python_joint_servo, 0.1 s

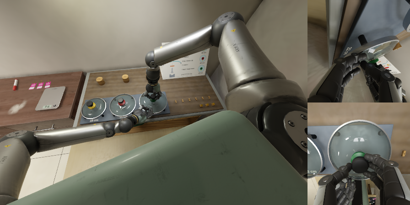R joints 97 33 -121 102 -61 -1 -100, 503 -180 118, 1 0 -100, -20 -98 -1, 35, tips 0 -24 144, 23 22 146, 0 29 147, -23 16 145. L joints 58 28 -114 109 9 -33 -58, 427 -115 79, 41 -71 -57, 89 18 42, 0, tips 0 12 142, 23 9 140, 0 -5 147, -23 -1 145. Torso joints 825. Base. Camera 114 -25 738, 47 -20 -86, -38 -92 0
right.servo_j([1.685, 0.570, -2.115, 1.784, -1.069, -0.015, -1.754])
right.gripper.move(0.035)
right.move_thumb(0.000, -0.024, 0.144)
right.move_index(0.023, 0.022, 0.146)
right.move_middle(0.000, 0.029, 0.147)
right.move_ring(-0.023, 0.016, 0.145)
left.servo_j([1.017, 0.493, -1.993, 1.907, 0.161, -0.577, -1.013])
left.gripper.move(0.000)
left.move_thumb(0.000, 0.012, 0.142)
left.move_index(0.023, 0.009, 0.140)
left.move_middle(0.000, -0.005, 0.147)
left.move_ring(-0.023, -0.001, 0.145)
torso.move(0.825)
base.move(0.000, 0.000, 0.000)

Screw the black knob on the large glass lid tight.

right.servo_j([1.645, 0.589, -2.046, 1.765, -1.124, -0.027, -1.294])
right.gripper.move(0.020)
right.move_thumb(0.000, -0.005, 0.137)
right.move_index(0.023, 0.014, 0.144)
right.move_middle(0.000, 0.010, 0.142)
right.move_ring(-0.023, 0.014, 0.144)
left.servo_j([1.018, 0.491, -1.991, 1.900, 0.154, -0.571, -1.005])
left.move_thumb(0.000, -0.008, 0.131)
left.move_index(0.023, 0.008, 0.141)
left.move_middle(0.000, 0.007, 0.140)
left.move_ring(-0.023, 0.009, 0.140)
torso.move(0.822)
